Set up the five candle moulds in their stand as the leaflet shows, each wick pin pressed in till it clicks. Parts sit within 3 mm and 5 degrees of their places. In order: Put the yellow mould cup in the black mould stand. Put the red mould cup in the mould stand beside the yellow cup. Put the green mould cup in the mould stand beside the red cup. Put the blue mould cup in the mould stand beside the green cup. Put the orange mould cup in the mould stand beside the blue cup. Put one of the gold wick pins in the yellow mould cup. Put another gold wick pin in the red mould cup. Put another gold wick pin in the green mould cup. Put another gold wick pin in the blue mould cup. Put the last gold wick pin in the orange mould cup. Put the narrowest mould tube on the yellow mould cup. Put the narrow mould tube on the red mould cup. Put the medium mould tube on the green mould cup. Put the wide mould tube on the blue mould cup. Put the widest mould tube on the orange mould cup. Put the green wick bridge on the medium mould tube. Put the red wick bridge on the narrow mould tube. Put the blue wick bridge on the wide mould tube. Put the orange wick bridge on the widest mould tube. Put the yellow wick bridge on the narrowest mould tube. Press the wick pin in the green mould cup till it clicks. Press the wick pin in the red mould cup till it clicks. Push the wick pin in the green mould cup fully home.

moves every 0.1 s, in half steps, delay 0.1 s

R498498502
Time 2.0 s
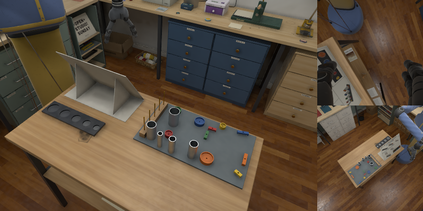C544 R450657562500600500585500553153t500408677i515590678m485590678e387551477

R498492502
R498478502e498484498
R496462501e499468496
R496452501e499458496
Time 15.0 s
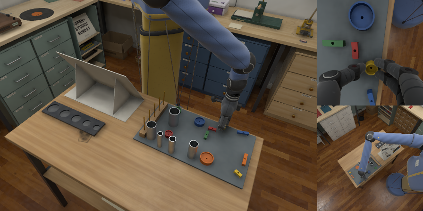C544 R587705434500600500545500589019t500479676i515518678m485522678e503548432

R500456502i500489496
R494432501
R484414502e472436496
R467408502t500518493i500488496m500483494e458432496
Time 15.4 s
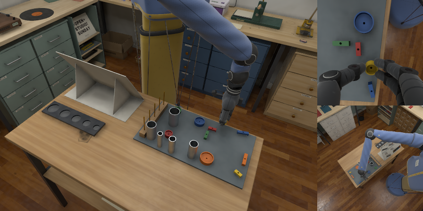C544 R586693434501600500545500589018t500479676i515518677m485522678e500542431

R453410502t500520492i500486495m500482493e446432499
R433420501t500522490i500484494m500480492
R421428499t500523490m500479492
R411444500
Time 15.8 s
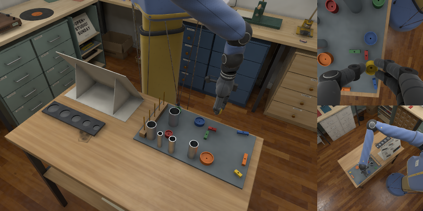C544 R574675434501600499545500589018t500480676i515518677m485522678e487526431

R403458501e407464503
R399466500e404468507
R399468500e402474511
R399470500e401478515
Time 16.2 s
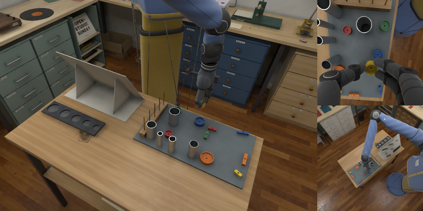C544 R552666433501600500545500589018t500480676i515517677m485522678e465516432

R399468500t500520492i500486495m500480493e398476520
R397470500t500523490i500484494m500479492e398478524
R397470500t500520492i500486495m500480493e399482528
R401468500t500523490i500484494m500479492e399484532
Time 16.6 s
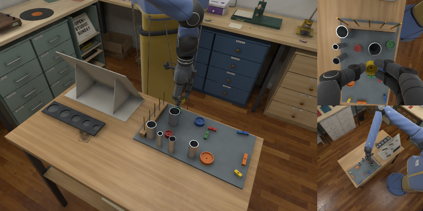C544 R528659432501600500545500589018t500480676i515517677m485522678e442511437

R401470502e398486538
R399470500e401486543
R399470500t500520492i500486495m500480493e396490548
R399470500t500523490i500485494m500478492e398494552
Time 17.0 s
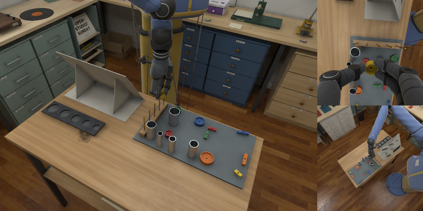C544 R505653432501600500545500589018t500480676i515517677m485522678e419506446

R399470500e401496557
R399470500e403498561
R399470500e406504564
R399468500e410508568
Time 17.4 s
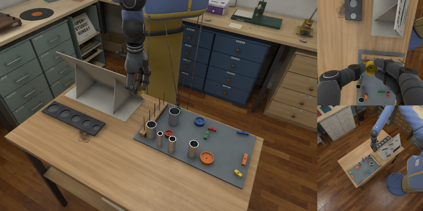C544 R482647432501600500545500589018t500480676i515517677m485522678e395505459

R399468500e413514571
R401470500e415520573
R399472500e419526576
R397482498e423534574
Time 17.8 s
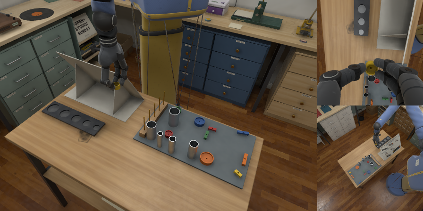C544 R459641431501600500545499589018t500480676i515517677m485522678e374508476

R399496498
R405522499e435580560
R417550499e445596549
R436578499
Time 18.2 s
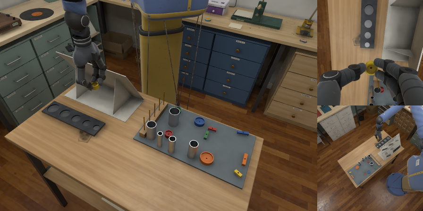C544 R437643431502600500545499589018t500480676i515517677m485522678e358520492

R462592501
R486598500
R496602501e516520472
R500602502e521518467
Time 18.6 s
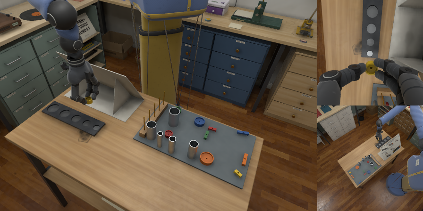C544 R430665430500600501545499589018t500480676i515517677m485522678e355531493

R500602500e523522463
R502600502e526526461
R502594502
R502574502e513538480
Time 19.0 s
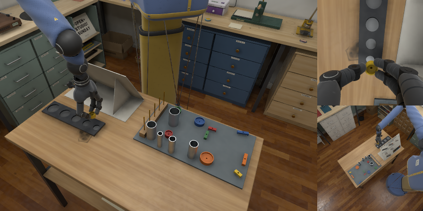C544 R429688430500600501545499589018t500480676i515517677m485522678e361535484

R502552502e503540492
R502526502e498528500
hold
Rt500520492i500486495m500480492
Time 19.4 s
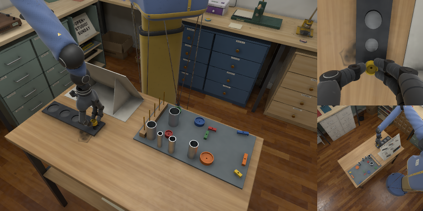C544 R429698430500600501545499589018t500480676i515517677m485522678e363541481

Rt500515494i500490496m500483493
hold
Rm500483494
R504504501m500484494
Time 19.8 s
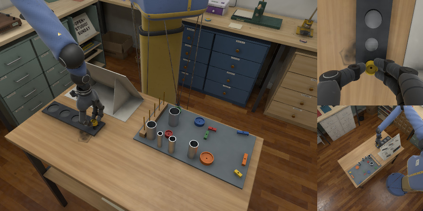C544 R430698430500600500545500589018t500479676i515517677m485522678e363542481

R508516497501500496500e500524498
R509520495501500494500e495532503
R502516498t500517494i500489496m500483494e496526501
R502512502t500516494i500490496m500484494
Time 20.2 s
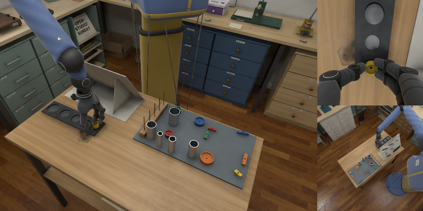C544 R431702429503600501545498589018t500479676i515517677m485522678e363545481

R501510504e499518504
R502506502e497518504
hold
hold
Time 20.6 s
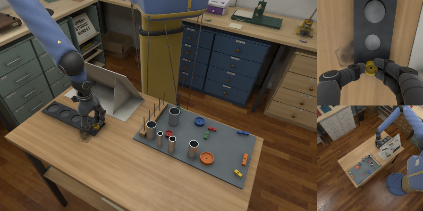C544 R431704429503600501545498589018t500479676i515517677m485522678e362549481

Rt500513495i500492497m500487495
Rt500504499i500497499m500496499
Rt500499500i500501500m500501500
Rt500498500i500502500m500502500
Rt500497500i500503500m500503500
Rt500496500i500504500m500504500
